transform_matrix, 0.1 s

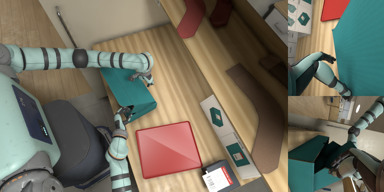R 366 -75 139, 82 25 -52, -10 95 30, 8, tips 13 28 105, 17 47 106, 4 50 105. L 518 57 99, -21 50 -84, -55 65 53, 81, tips 12 11 103, 18 -89 104, 3 -89 105. Base. Camera 281 -315 912, 23 33 -92, 85 -53 2
right matrix: -0.562 -0.097 0.821 0.366 0.194 0.950 0.245 -0.075 -0.804 0.297 -0.515 0.139; gripper: 0.008; thumb: 0.013 0.028 0.105; index: 0.017 0.047 0.106; middle: 0.004 0.050 0.105
left matrix: -0.808 -0.548 -0.215 0.518 -0.573 0.649 0.501 0.057 -0.135 0.528 -0.839 0.099; gripper: 0.081; thumb: 0.012 0.011 0.103; index: 0.018 -0.089 0.104; middle: 0.003 -0.089 0.105
base: 0.000 0.000 0.000

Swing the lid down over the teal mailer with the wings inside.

right matrix: -0.645 -0.058 0.762 0.358 0.173 0.960 0.219 -0.096 -0.744 0.273 -0.609 0.141; gripper: 0.005; thumb: 0.013 0.032 0.103; index: 0.017 0.042 0.105; middle: 0.004 0.049 0.105
left matrix: -0.805 -0.553 -0.215 0.518 -0.577 0.648 0.497 0.057 -0.136 0.524 -0.841 0.099; thumb: 0.013 0.011 0.104
